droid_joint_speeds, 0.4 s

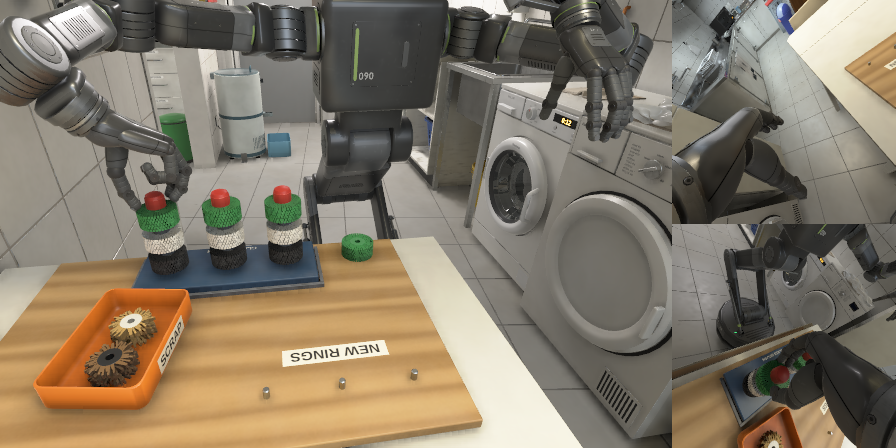R joints 111 62 -117 60 134 -104 -123, 436 -463 167, 0 0 -100, -51 86 0, 38, tips 15 20 124, 24 73 125, 6 73 126, -10 40 66, -22 39 60. L joints 83 46 -55 119 60 -101 60, 480 183 259, 0 0 -100, -100 0 0, 96, tips 15 12 123, 21 -106 124, 4 -106 125, -13 -107 122, -28 -104 102. Torso joints 242. Base. Camera 1007 -305 421, -85 18 -49, 20 98 1

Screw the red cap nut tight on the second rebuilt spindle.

[0.00, 0.03, 0.01, 0.01, 0.02, 0.04, 0.09, 0.77, 0.000, 0.026, 0.000, 0.000, -0.022, 0.000, 0.000, -0.025, 0.000, 0.000, 0.000, 0.000, 0.000, 0.000, 0.000, 0.00, 0.00, 0.00, 0.00, 0.00, 0.00, 0.00, 0.00, 0.000, 0.000, 0.000, 0.000, 0.000, 0.000, 0.000, 0.000, 0.000, 0.000, 0.000, 0.000, 0.000, 0.000, 0.000, 0.000, 0.000, 0.000, 0.000]
